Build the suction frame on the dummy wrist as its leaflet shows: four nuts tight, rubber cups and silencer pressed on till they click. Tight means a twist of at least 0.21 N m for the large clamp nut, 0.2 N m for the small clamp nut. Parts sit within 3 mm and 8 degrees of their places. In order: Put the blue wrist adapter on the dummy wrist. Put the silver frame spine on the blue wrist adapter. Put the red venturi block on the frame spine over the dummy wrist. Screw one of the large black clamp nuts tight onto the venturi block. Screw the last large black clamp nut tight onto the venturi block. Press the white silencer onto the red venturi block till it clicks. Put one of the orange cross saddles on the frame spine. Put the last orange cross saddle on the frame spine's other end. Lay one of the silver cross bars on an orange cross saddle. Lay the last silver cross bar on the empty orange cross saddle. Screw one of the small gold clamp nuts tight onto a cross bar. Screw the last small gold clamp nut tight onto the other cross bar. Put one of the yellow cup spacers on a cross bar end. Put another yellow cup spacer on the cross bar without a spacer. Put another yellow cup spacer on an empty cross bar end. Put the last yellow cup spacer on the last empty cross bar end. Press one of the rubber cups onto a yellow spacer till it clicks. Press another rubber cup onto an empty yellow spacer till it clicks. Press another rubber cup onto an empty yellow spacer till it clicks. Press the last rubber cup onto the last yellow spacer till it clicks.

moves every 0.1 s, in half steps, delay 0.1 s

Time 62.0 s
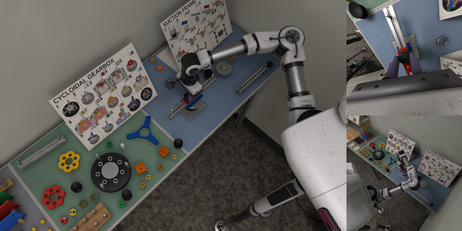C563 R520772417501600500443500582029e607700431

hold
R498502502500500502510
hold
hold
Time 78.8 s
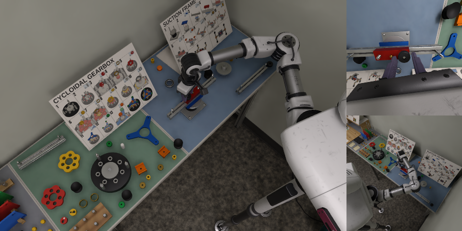C563 R520772417500600501458501409038e608713434

R500500500500388500500
R500500500500388500500
R500500500500388498500
R500500500500388498500
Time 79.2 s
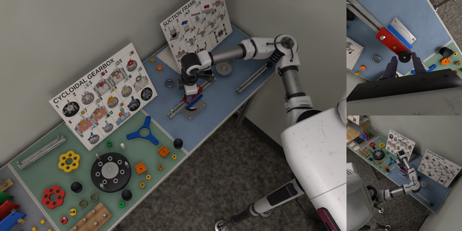C563 R520772417500600501537501407038e608716435

R498500500500388500500
R500500500500388500500e498520502
R500500500500388500500
R500500500500388498500
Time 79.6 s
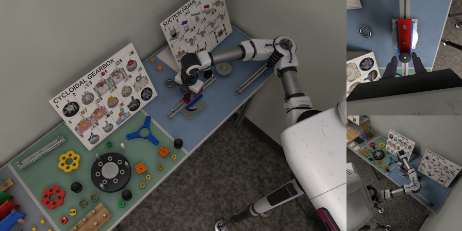C563 R520772417500600501592500462038e608720435

R500500500500388498500
R500500500500388500500
R500500500500388500500
R500500500500388500500
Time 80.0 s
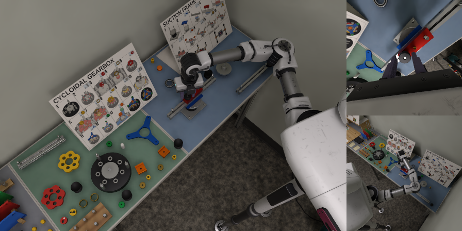C563 R520772417500600501587500549038e608722435

R500498500500386498500
R500500500500410498500
R500500500500454500500
hold
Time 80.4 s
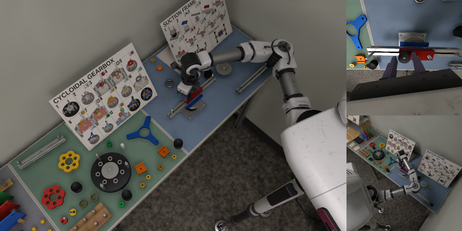C563 R520772417500600500545500589038e607723435

hold
R500500500500500500461
hold
hold
hold
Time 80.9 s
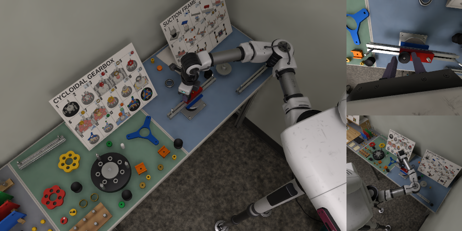C563 R520772417500600500543500590031e607723435

hold
hold
R500500500500526500500
R500500500500570500500e500498500
R500500500500604500500
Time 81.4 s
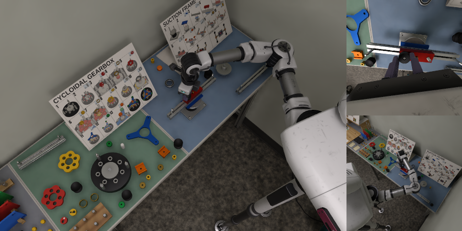C563 R520772417500600500554500584030e607722435

R500500500500614500500
R500500498500616500500
R500500498500616500500
R498500498500616500500e502492500
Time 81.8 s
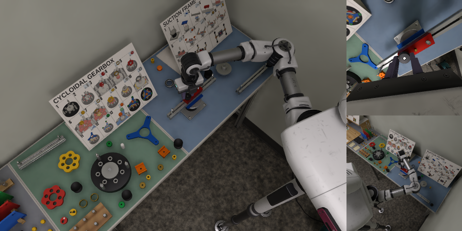C563 R520772417500600501598500518030e608720435

R498500498500616502500
R498500498500618502500
R496500498500618502500
R496500498500616502500
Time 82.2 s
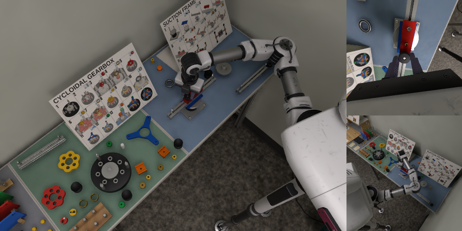C563 R521772417501600500579500439030e608717435

R496502498500616502500e498490498
R494502499502616502500
R494502501502616502500
R494502501502616504500
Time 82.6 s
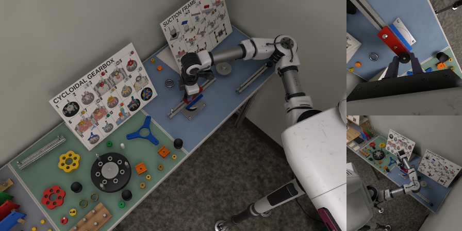C563 R521772417501600500509500400030e608715434

R494502501502618504500
R494502503502618502500e500488498
R494502503502618502500
R494502503502618502500
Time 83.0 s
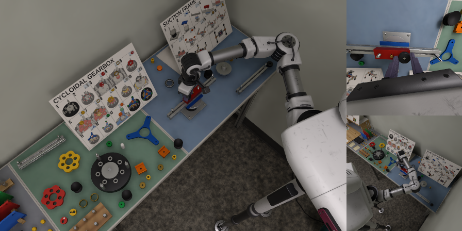C563 R520772417501600500433501426031e608712434

R498502500500618502500
R500500498500618500500
R500500498500618500500
R498500498500618502500
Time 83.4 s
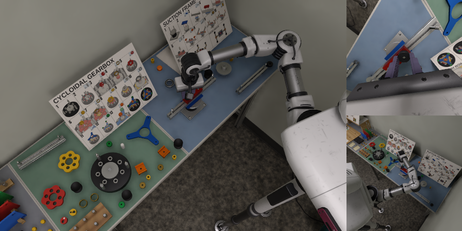C563 R520773417501600501400501510031e608707433

R498500500500620502500
R498500500500596500500e500486496
R498500500500550500500
hold
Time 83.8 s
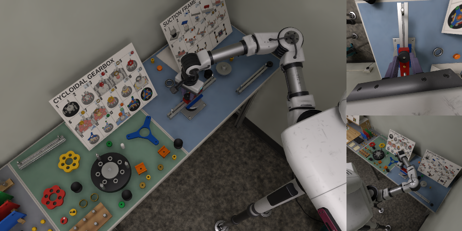C563 R520773417501600501424500566029e608703432

hold
R498500502500502502515
hold
hold
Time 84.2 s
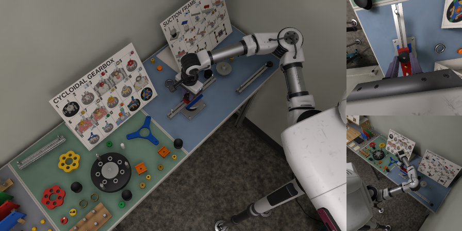C563 R520773417500600501426500567038e608703432

hold
hold
hold
R500472498
R504444500500498500500
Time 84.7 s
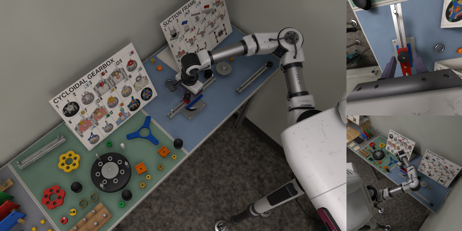C563 R520771417500600501426499567044e608703432

R528430501500490500500
R556440499500478498503
R583464500500468498500
R597488500500462500500
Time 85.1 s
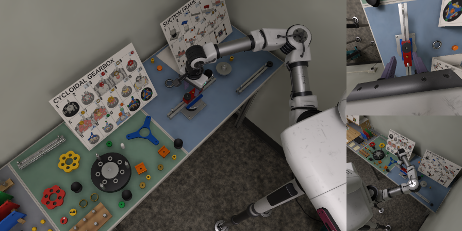C563 R528759417500600501419499559044e619697430

R605500501500460500500
R605500501500460498500e605522489
R605500501498460498500
R605502501498460498500
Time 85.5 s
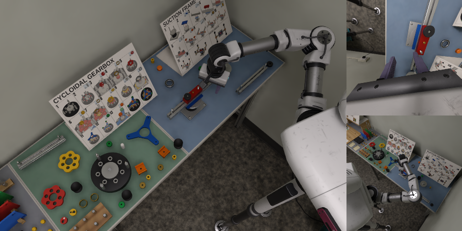C563 R549759417500600501406499534047e641701428

R605502501500460498500
R605500499500460500500
R605500499500460500500
R603502502500460498500
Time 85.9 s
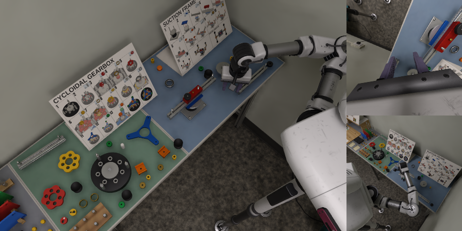C563 R573759417499600501400499502047e664707419

R603502502500460498500e594546440
R603500502500460498500
R599502506500460498500e585528421
R594504511500460498500e576508414
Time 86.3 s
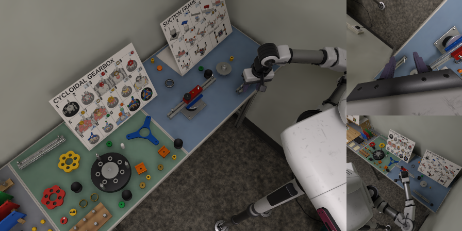C563 R595759417499600501404500474047e683715405

R587508518500460498500e565506418
R582510524498460498500e553502423
R573514534500460498500e541508437
R565516538500460500500e528520452
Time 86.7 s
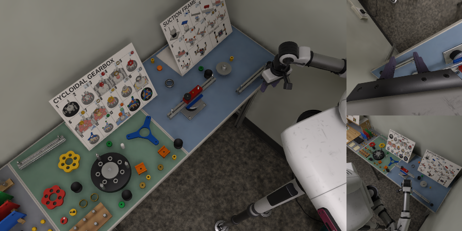C563 R612761422500600500415500448047e694717389

R558520545500460500500e520504461
R551524554500460500500e511496474
R544526563502460498500e505510493
R536528568500460500500
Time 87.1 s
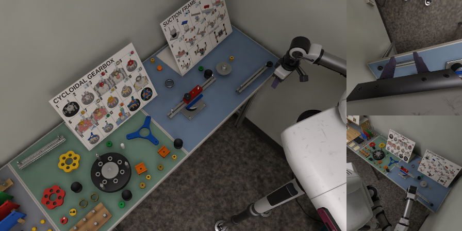C563 R623766433500600500433500426047e697719383

R527532577500458500500
R520536584502458500500
R515538589502460500500
R511540593502460500500
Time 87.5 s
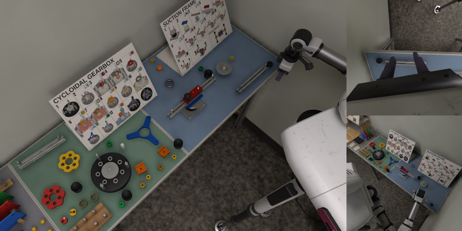C563 R628772447499600500455500411047e695724390

R508540596502460500500
R506542596502460500500
R506542596502460498500
R508542596502460498500
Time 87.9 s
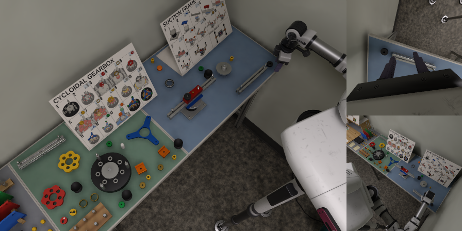C563 R630781467499600500482500402047e688728400

R507544588502462500500
R505550576502468500500
R502552550502480500500
R499550522
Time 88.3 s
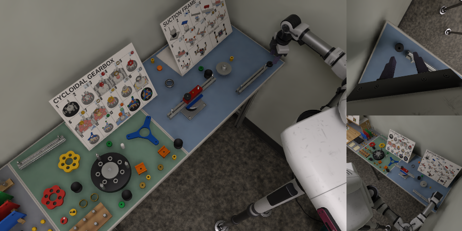C563 R632792484500600499507499400047e680733409

R497532506
hold
hold
hold
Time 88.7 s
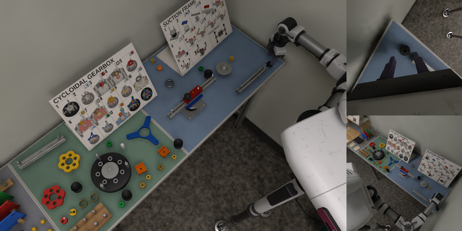C563 R632796485500600500508500400047e680735409

R504518498500498500500
R508538497
R510546497
R508540497
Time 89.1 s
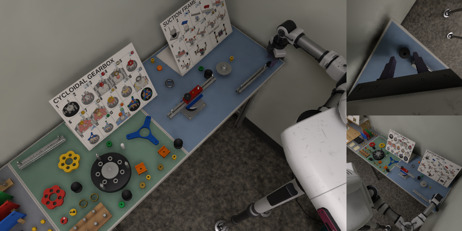C563 R633802484500600500509500400047e680737408

R504524498500500502500
R502510498
hold
R500500500500500500460
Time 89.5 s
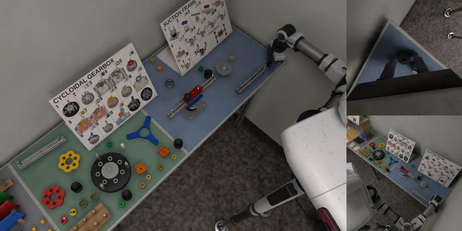C563 R634805484499600500509500400047e681739408

R500500500500500500460
R500500500500500500460
R500500500500500500460
R500500500500500500470
hold
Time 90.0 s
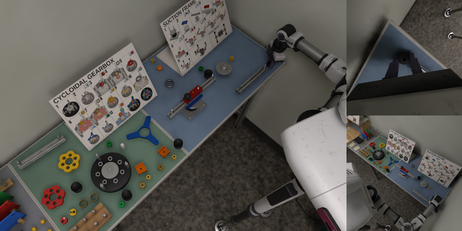C563 R634805484499600500509500400029e681739408

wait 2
R500470500
R500438500e502474502
R497410494500496500500e504464500
R492398485500492500500
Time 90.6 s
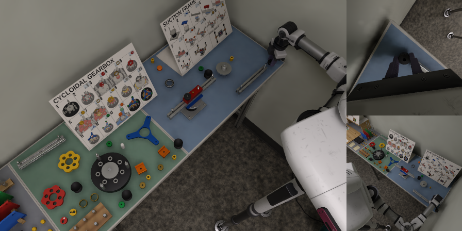C563 R633797484499600500509500400028e682735407

R477402462500482500500
R465416440500472498500
R455426425498464498500
R450432421498460500500
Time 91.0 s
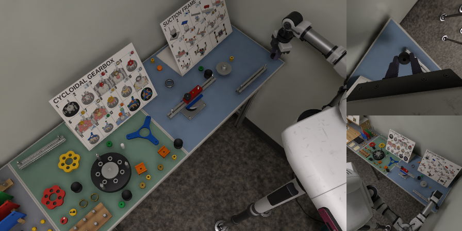C563 R628778475500600501524501403028e684725404

R444442424498458500500
R435452429498458500500
R426460436498460500500
R418468441498460500500
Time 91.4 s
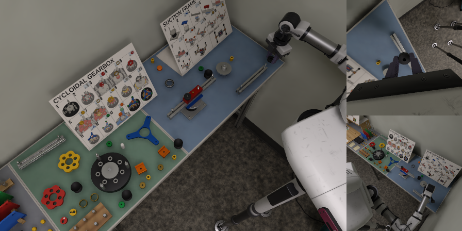C563 R616766460500600500551500414028e684720404

R413476446500458500500
R407482451500460500500
R402486455498460502500
R398490460498460502500
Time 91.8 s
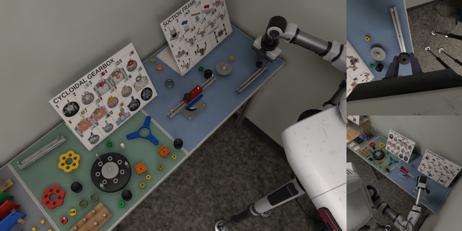C563 R597761449500600500573500432028e676717412

R395496462500460500500
R393498463500460500500
R391500465500460500500
R391500465500460502500
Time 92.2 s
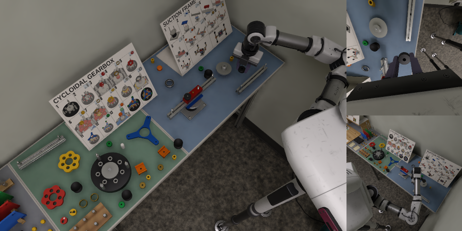C563 R573760441500600500591500459028e659715424

R389500465500460502500e403502544
R389500465500460500500e398502539
R389500465500460500500e393502533
R393500467500460502500
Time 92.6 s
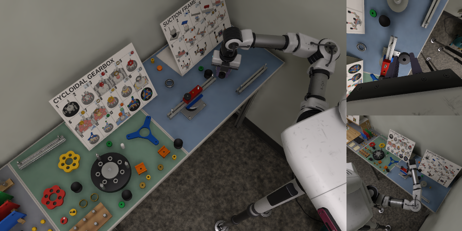C563 R549760434501600500599499487028e638715432

R406508469500464502500
R424520475500472500500
R454534485500484500500
R479540494500486502500
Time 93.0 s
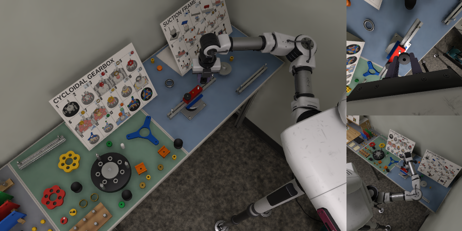C563 R534763429501600500600499507028e622717435

R496528498500454502500
R500512500500416500500
R500500502500394500500
R500500500500390500500
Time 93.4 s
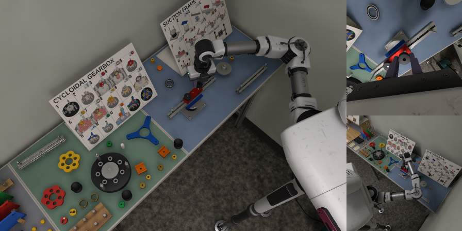C563 R533768429500600500589500546029e622720435

R500500500500390500500
R500500500502398500500
R500498500502434500500
R500500500500474500500
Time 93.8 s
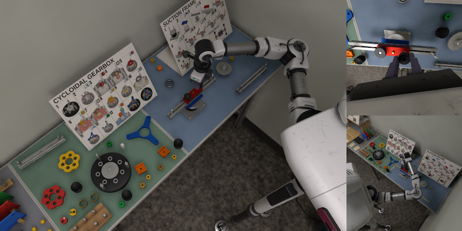C563 R533768429500600500534500594029e622722435

hold
hold
hold
R500502502502500498500
